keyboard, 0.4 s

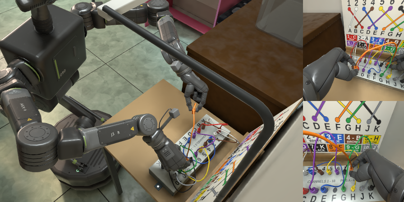R 122 806 367, 48 85 22, 42 0 -91, 1, tips 13 35 124, 16 56 126, 6 45 63, -10 43 56, -22 42 51. L 159 731 541, -10 85 -51, -98 0 19, 1, tips 15 -36 124, 16 -58 125, 7 -45 63, -10 -43 56, -22 -41 51. Base. Camera 900, 0 79 62, 100 0 0

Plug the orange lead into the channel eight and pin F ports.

R> a1 f3 s1 x1 L> x1
